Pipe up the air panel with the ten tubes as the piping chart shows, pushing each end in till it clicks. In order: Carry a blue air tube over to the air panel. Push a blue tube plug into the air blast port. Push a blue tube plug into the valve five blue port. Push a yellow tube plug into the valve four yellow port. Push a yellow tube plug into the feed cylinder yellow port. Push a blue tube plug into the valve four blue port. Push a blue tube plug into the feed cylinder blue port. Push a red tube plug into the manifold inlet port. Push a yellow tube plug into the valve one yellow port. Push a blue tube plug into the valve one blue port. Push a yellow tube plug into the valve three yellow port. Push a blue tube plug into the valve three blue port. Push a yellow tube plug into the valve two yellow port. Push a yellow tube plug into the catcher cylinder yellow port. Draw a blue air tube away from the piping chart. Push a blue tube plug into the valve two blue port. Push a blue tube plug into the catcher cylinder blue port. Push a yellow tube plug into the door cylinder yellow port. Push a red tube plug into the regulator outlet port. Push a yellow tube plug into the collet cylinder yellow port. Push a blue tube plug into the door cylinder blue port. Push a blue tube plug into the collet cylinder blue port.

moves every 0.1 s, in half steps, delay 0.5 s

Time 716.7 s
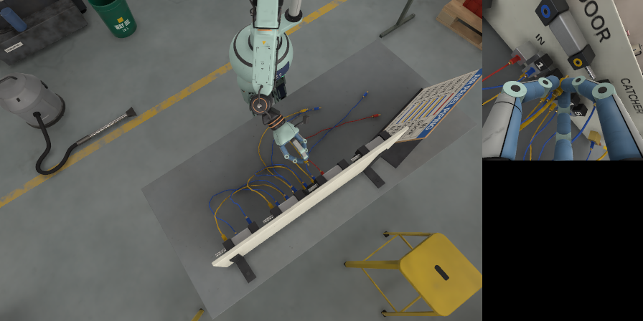C568 R534747344556550434441468425006t500486645i506503643m490508646e507661452

hold
Ri498500499
R502498495495496498500
R505496490492494494500
R506498487494496496500
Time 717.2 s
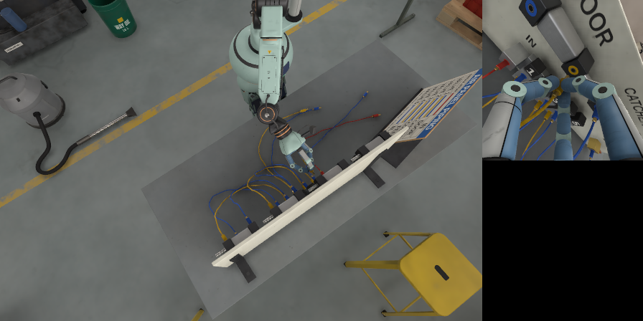C568 R538749338555551434441468426007t500486646i507503644m490508646e509665448

R507500489
R506500494
hold
hold
hold
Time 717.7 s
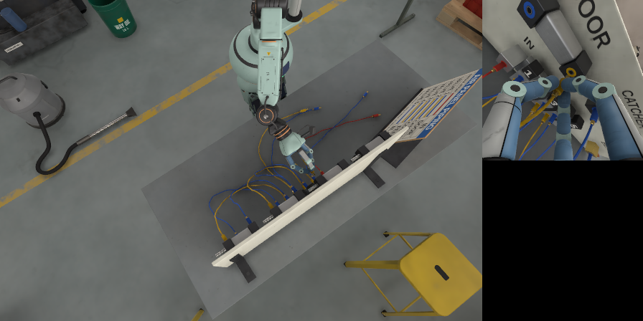C568 R539749337558548434442467426007t500486646i507503644m490508646e508666446

hold
hold
R500502500
hold
R501502497
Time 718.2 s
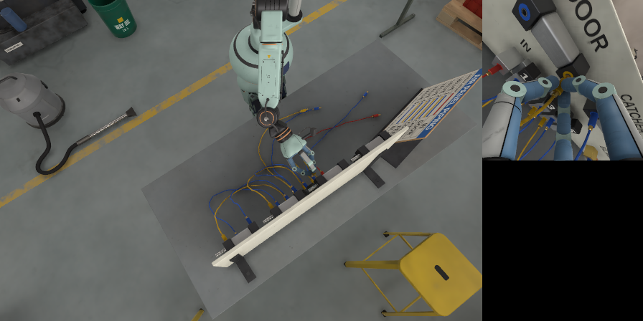C568 R540749335558547434442467425007t500486646i507503644m490508646e508667445

hold
R503500497
R503500497
R502500495
R502500495
R504500494
R504500494
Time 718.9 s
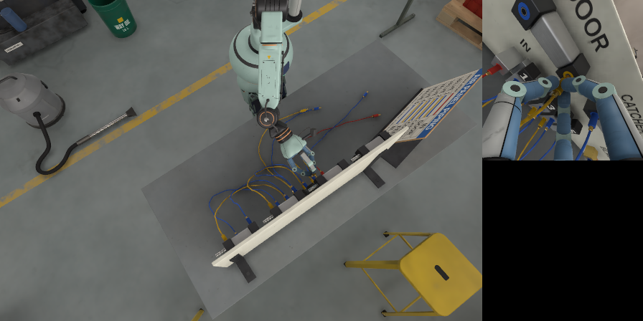C568 R540749335558547434442467425007t500486646i507503644m490508646e508667445

R504502494t500506497i497499499m507493495
Rt500507497i496498499m508492495
Ri496498498m509492494
hold
hold
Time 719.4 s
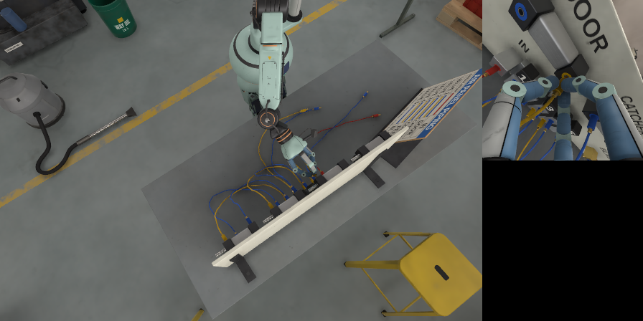C568 R540749334558547434442467425007t500486646i507503644m490508646e509668444

R501502497t500506498i498499499m507495496
R502502499497500499500t500502499i499500500m502498499
R503506503488504491500t500499500i501501500m499501500
R501508504477508483500t500497500i503502500m497501500
R499510504471510478500t500497500m497501500
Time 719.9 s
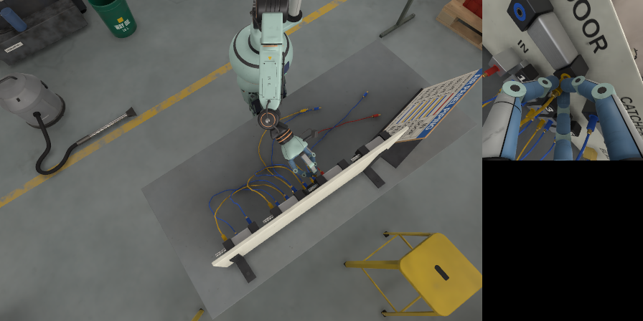C568 R541749334558547434442467426006t500486646i506502643m490508646e509668444

R498510505471512478500
R496510506472512480500t500500499
R496508506474510481500t500499500i505503501m499500500
R499506503483506489500t500500501
Rt500499501i504503502m499500500
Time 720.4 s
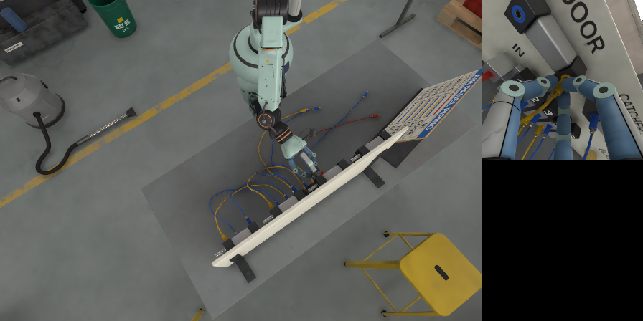C568 R541750334559534427437464432011t500484646i508503643m488509646e509669443

Ri503502502
Rt500499500i503502501m499500500
Ri502502501m499500500
hold
hold
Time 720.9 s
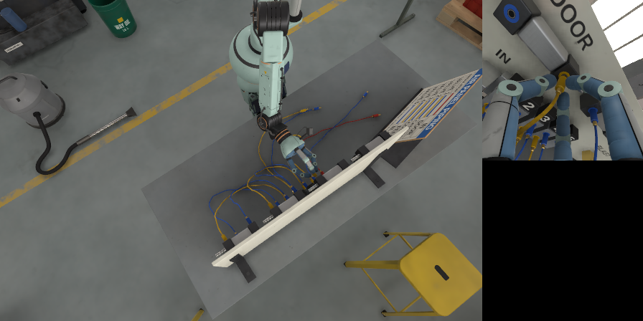C568 R540751335556511418427461445017t500482646i513506644m485509646e509675438

Rt500504500i497498500m503498500
R503502501i496498500
Rt500504500i496498500
R500500500t500504500i496498500m503498500
R499498498t500504500i496498500m503498500
R499496496t500505500i496497500m504498500
R503496490t500501499i499499499m501499499
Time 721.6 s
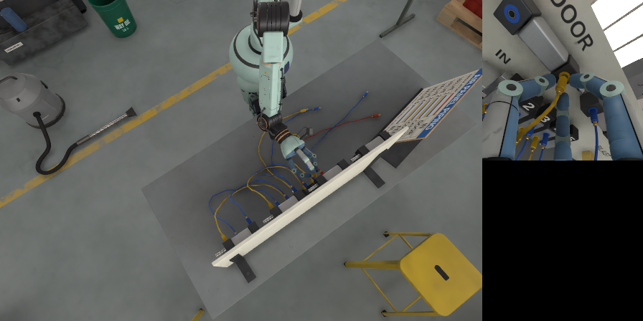C568 R540751335556511418426461445020t500482646i515509646m485509646e509675437

R508498487t500510494i488493492m513492492
R510502486t500519488i477487482m524486482
R510502486t500525484i471483476m530482475
R508500487i472484477
R508500487i473484478
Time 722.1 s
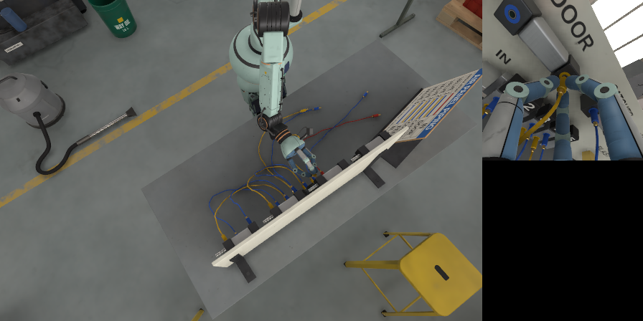C568 R540751335556511418426461445010t500487647i510506647m488507647e509675437

Rm529483477
R507502489
hold
hold
R507502491
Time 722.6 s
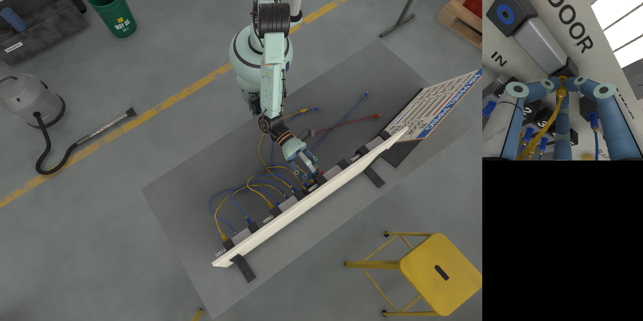C568 R541751333556511418426461445006t500489645i508505644m489506645e510676437

R507502489
R507502489
hold
hold
Ri474485479
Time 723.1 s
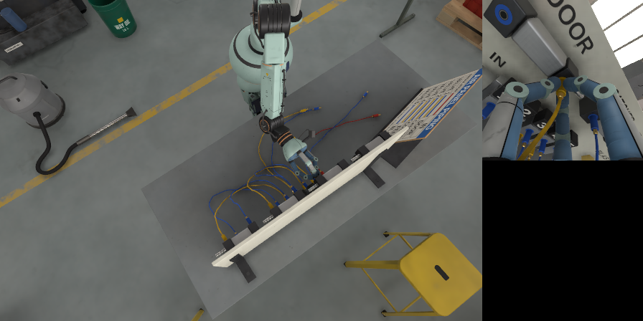C568 R542751332556511418427461445006t500489645i508505644m489506645e510677436

hold
R502502495
R498502501
R497500503t500513493i486492491m516490490
R497500503t500500499i499500500m500499500
Rt500498500i502501500m498501500
Rt500498500
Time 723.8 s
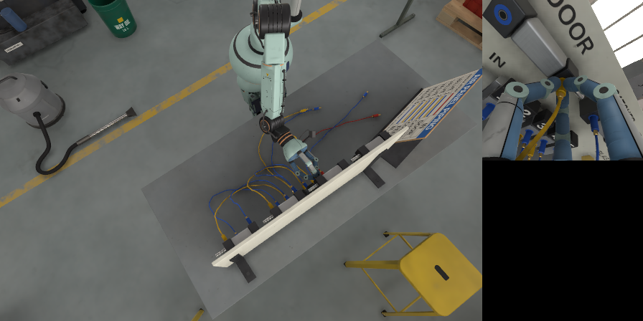C568 R542751332556511418426461445006t500489645i508505644m489506645e510677436

hold
hold
R495496510t500493500i508504500m494503500
R483488525t500492501i509505501m493504501
R479474543500498500500
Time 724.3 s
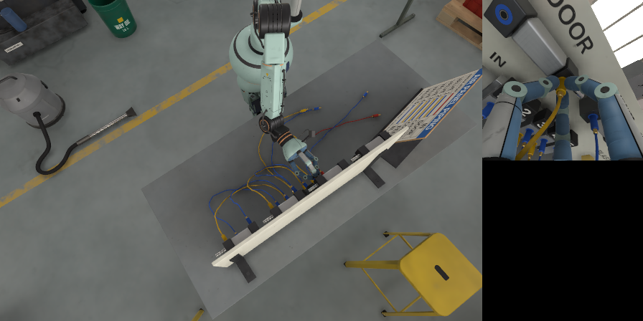C568 R542751332556511418426461445011t500486646i510506645m487507646e510676437

R486462562503492501500m497502501
R509462575503486503500
R536478583505480507500
R557494584507476508500
R567506582507472508500
R572516577506470511500
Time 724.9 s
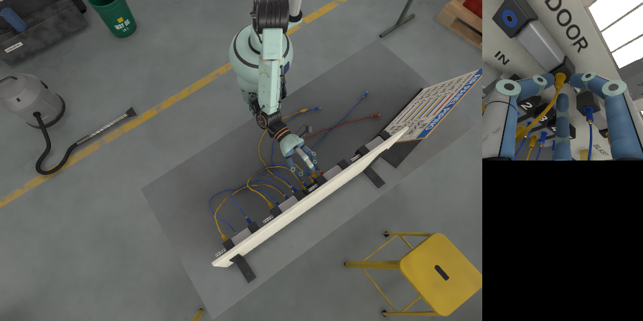C568 R539748338556511418427461444026t500478647i518510646m481511646e508672440

R575524573507470513500
R577528573507468513500
R576530571507466513500
R573534568507466513500
R574536565505464513500
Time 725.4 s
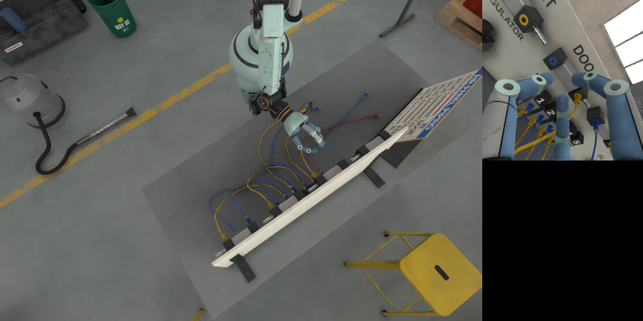C568 R549744359569518430440460431029t500478647i519511646m480511647e510661452

R573540563503464514500
R573542563503464514500
R573544561503466514500
R574548559501466515500
R571552558501466515500
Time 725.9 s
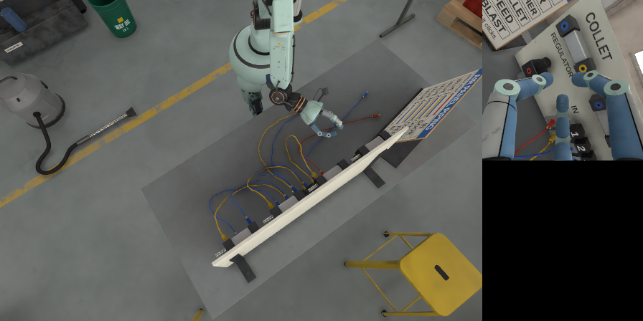C568 R570752379583530453467459415029t500478647i519511646m480511647e516660454

R571554558499468515500
R569556556498470513500
R568560555498470513500
R564566550498472511500
R560570545497476510500
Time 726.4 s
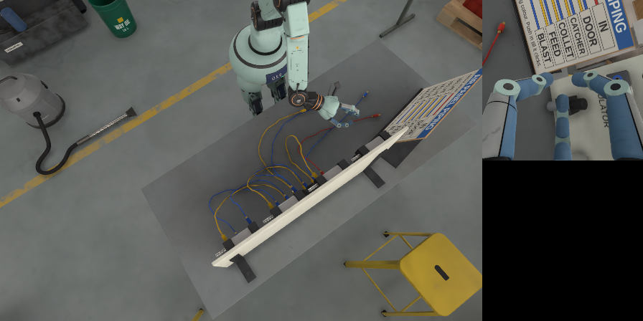C568 R590764396589542481501458409029t500478647i519511646m480511647e525664451

R554574540497478510500
R548576534497480510500
R535568522498486505500
R524554513497492503500
R513534506
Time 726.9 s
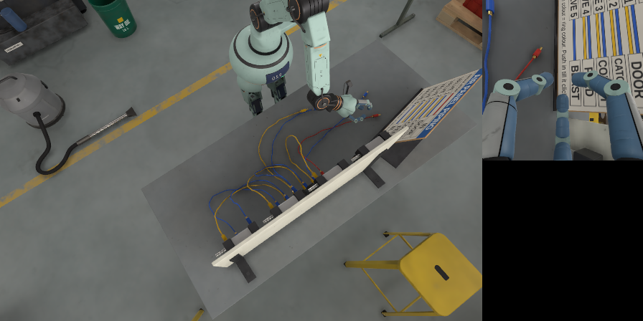C568 R609781412585553506531459414029t500478647i519511646m480511647e539672447

R505514502
hold
R500500500
hold
R509502501
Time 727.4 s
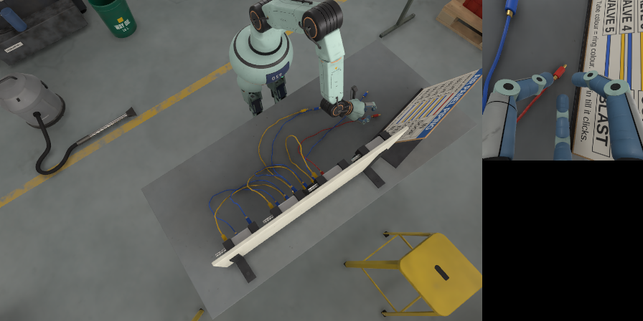C568 R621799420579559517547459422029t500478647i519511646m480511647e550686443

R524506502
R537514502500502500500
R543526502
R535530503500502500500
R518530502
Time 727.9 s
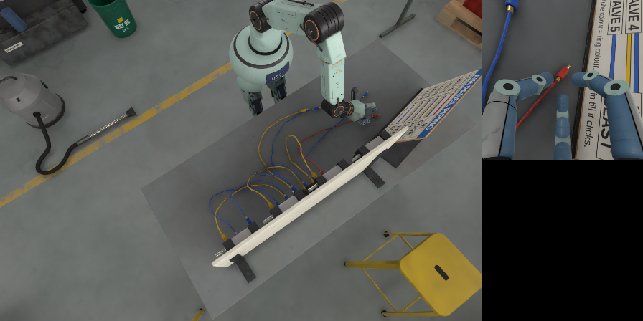C568 R621801420579559517547459422029t500478647i519511646m480511647e551687442

R506522500t500512500i491495501m510494500
R500520500
R502518499t500502501m505494500
R502516499t500497500i497499497m500495498
Rt500499498i496498495m504492495
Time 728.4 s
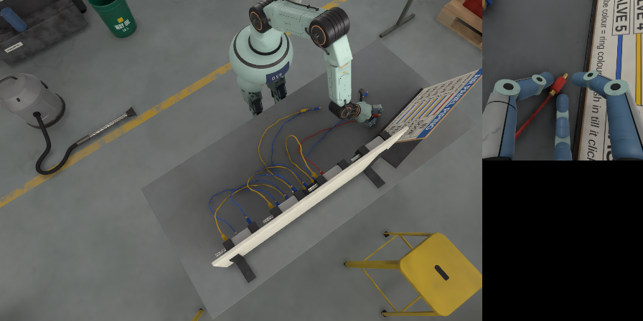C568 R631807421579559516546459421028t500479646i519511646m481512646e557693443

Rt500502498i494496494m506490494
R501510497
R501508497t500502500i496498498
R499506498m506490496
hold
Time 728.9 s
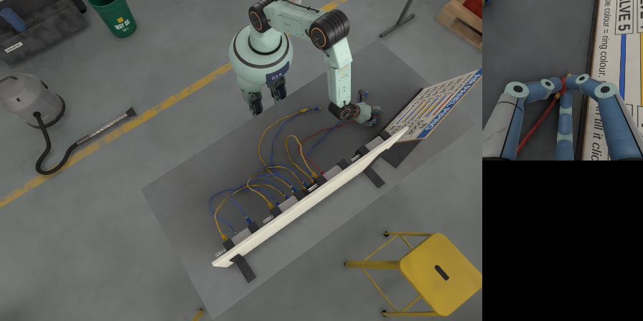C568 R631808421580558516546459421009t500490644i511506646m490512646e558695442

R499504498
hold
hold
Ri498499499
R500502500
R500498500
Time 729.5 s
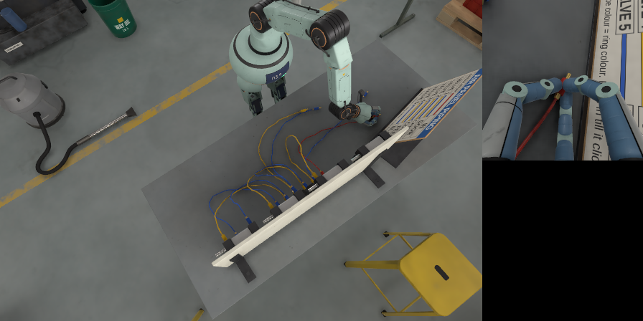C568 R631808421580558516546459421006t500490643i508504642m490511646e558695442

R500492500
R500484500i501500501m505492496
R497472499t500502500i503502502m500495499
R496462499t500501500i504502503m499496500
R493454498m500496499
R493452498i502501501m501497499
R496464499t500503499i499500500m503497498
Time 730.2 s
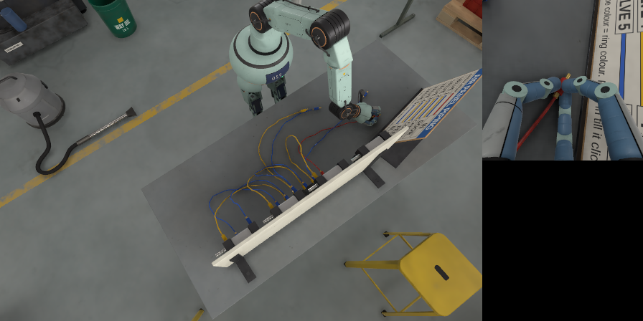C568 R631808421579559516546459421006t500489644i506504642m490510645e558694442

hold
R500498500
hold
hold
R493500505500494500500
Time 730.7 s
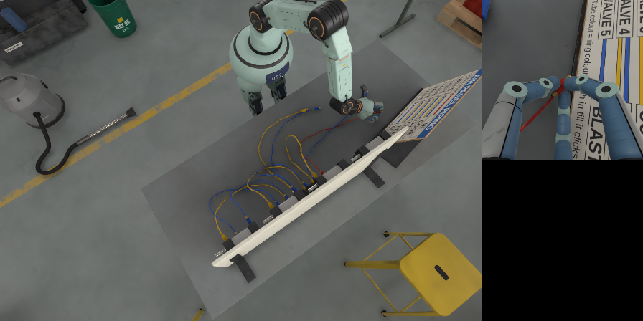C568 R629797420579559516546459421010t500487645i510506645m488509646e554686446

R484502510500486500500
R477502512500480500500
R472504516500476500500
R469506520502472499500
R469508521503470501500
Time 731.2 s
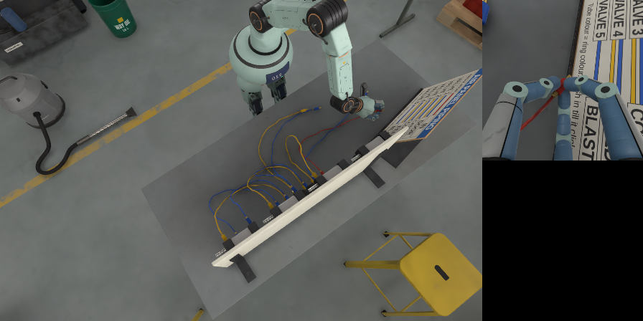C568 R629795421579559516546459421009t500488645i509505644m488510646e554684446

R469510520501470502500m503497499
R469512520500472500500
R469518521500472500500
R471522521500470500500t500503499
R473524520502472499500
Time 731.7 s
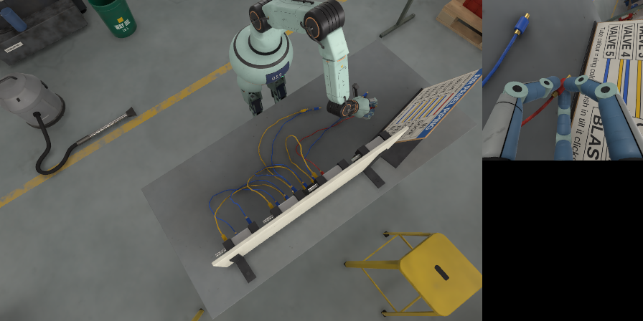C568 R622796425574559533562459433009t500488645i509505644m488510646e552686444

R474526518502474499500
R479522514500480500500
R486516509500486500500
R494508506500492500500
hold
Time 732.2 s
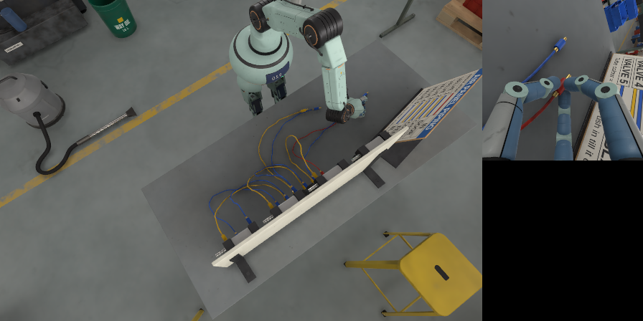C568 R614801431563559551578459452009t500488646i509505644m488510647e551690440

hold
Rm504497498
R498500501500502500500
R496500506500512500500
R493502511500520500500
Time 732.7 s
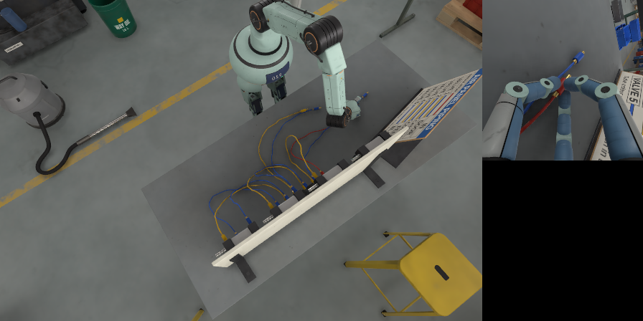C568 R610805435555559559583459463009t500488646i509505644m488510647e552696438

R493506509500516500500
R496508501
R499508498
R500506500m502497499
Rt500501500m501499500
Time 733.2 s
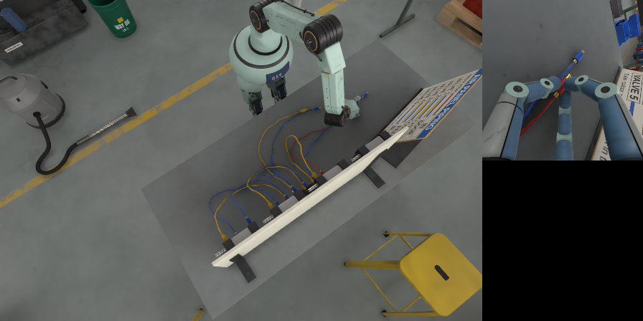C568 R609805435558559556581459458009t500488646i509505644m489511646e551695438

Rt500499500i501501500m499501500
Rt500497500i502501500m498501500
hold
hold
Rt500498500i502501501m499499500
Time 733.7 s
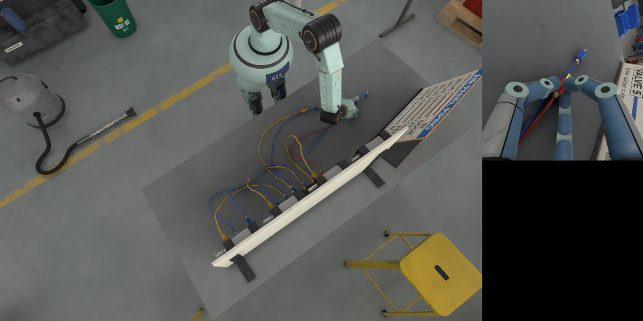C568 R609807436561559553579459454009t500488646i509505644m489511647e551694438

R503504501t500498501i503502502m499498500
R506508504t500498501i503502502m499497500
R503510503
R501510502t500503501i497498501m504495500
R502512499t500503501
